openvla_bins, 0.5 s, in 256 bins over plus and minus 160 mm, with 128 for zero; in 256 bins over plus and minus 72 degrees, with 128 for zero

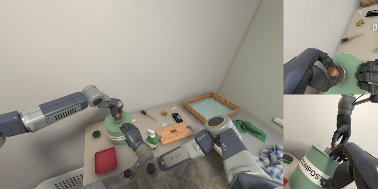R -96 223 628, -47 10 88, -34 -94 -8, 62, tips 15 8 125, 21 85 126, 4 86 125, -12 86 122, -27 88 109. L -143 115 650, 0 81 58, -33 55 -77, 23, tips 15 -29 124, 24 -65 125, 7 -67 125, -10 -41 57, -22 -41 52. Base. Camera 662, 0 -81 -58

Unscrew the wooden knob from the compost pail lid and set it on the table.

128 129 128 128 128 128 124 128 128 128 128 128 128 128 128 128 128 128 128 128 128 128 128 128 128 128 52 74 20 128 128 128 128 128 128 128 128 128 127 127 127 128 128 128 128 128 128
